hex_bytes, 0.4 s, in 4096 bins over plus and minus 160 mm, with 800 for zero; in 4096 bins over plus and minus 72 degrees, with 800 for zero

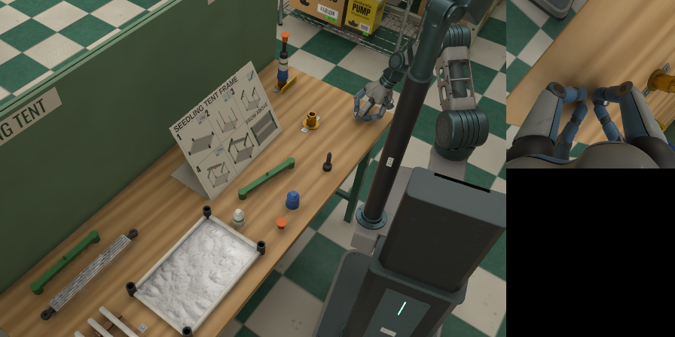R 430 1313 1360, -38 92 -5, -74 -27 61, 24, tips 0 -21 156, 22 0 156, 0 22 157, -21 0 155. Base. Camera 1336, 0 77 64, 100 0 0

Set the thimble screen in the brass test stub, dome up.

7BF7C97E48CC737801D488007CA80883A80080580082C7F57D4800807800800800
